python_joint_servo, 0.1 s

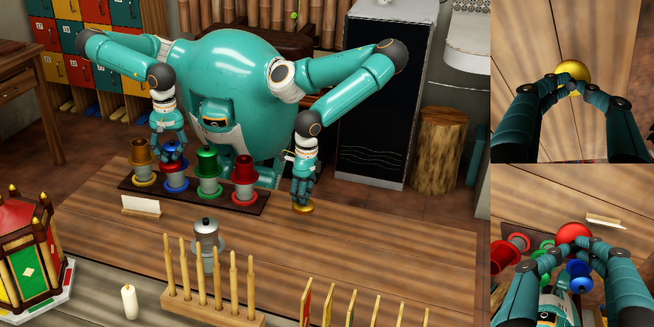R joints 137 36 -87 91 113 -85 144, 456 51 969, 1 0 -100, 46 -89 1, 7, tips 0 -11 145, 12 12 146, -12 13 146. L joints 77 123 -65 135 -79 65 -151, 328 403 855, 1 0 -100, -100 10 -1, 6, tips 0 13 145, 12 -10 146, -12 -10 146. Torso joints 385. Base. Camera 1423 823 1723, -74 -41 -54, -47 88 -2
right.servo_j([2.396, 0.633, -1.517, 1.581, 1.974, -1.475, 2.520])
right.gripper.move(0.007)
right.move_thumb(0.000, -0.011, 0.145)
right.move_index(0.012, 0.012, 0.146)
right.move_middle(-0.012, 0.013, 0.146)
left.servo_j([1.344, 2.141, -1.127, 2.351, -1.375, 1.137, -2.630])
left.gripper.move(0.006)
left.move_thumb(0.000, 0.013, 0.145)
left.move_index(0.012, -0.010, 0.146)
left.move_middle(-0.012, -0.010, 0.146)
torso.move(0.385)
base.move(0.000, 0.000, 0.000)

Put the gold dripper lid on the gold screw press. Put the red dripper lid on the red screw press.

right.servo_j([2.451, 0.565, -1.465, 1.592, 2.022, -1.502, 2.579])
right.gripper.move(0.000)
right.move_thumb(0.000, -0.001, 0.140)
right.move_index(0.012, 0.004, 0.143)
right.move_middle(-0.012, 0.002, 0.143)
left.servo_j([1.349, 2.162, -1.125, 2.316, -1.340, 1.149, -2.645])
left.gripper.move(0.000)
left.move_thumb(0.000, 0.003, 0.140)
left.move_index(0.012, -0.002, 0.143)
left.move_middle(-0.012, -0.002, 0.143)
